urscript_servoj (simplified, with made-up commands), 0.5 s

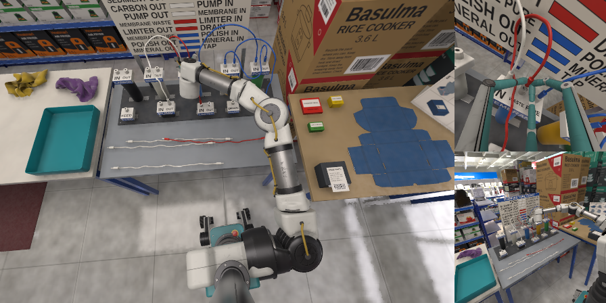R joints 116 4 -115 56 -126 49 -11, 936 47 1015, 91 -2 -42, -2 -100 0, 5, tips 0 -12 198, 4 6 196, -3 7 196. Torso joints 242. Base. Camera 157 -12 1739, 35 -6 -93, -16 -99 0
servoj([2.0291, 0.0637, -2.0027, 0.9859, -2.1946, 0.8503, -0.1979])
rq_move(248)
set_thumb([0.000, -0.012, 0.198])
set_index([0.004, 0.006, 0.196])
set_middle([-0.003, 0.007, 0.196])
set_torso([0.242])
set_base([0.000, 0.000, 0.0000])

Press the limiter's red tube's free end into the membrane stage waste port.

servoj([2.0180, 0.0629, -2.0054, 0.9833, -2.2044, 0.8440, -0.1860])
rq_move(176)
set_thumb([0.000, 0.024, 0.182])
set_index([-0.032, -0.024, 0.170])
set_middle([0.033, -0.018, 0.172])
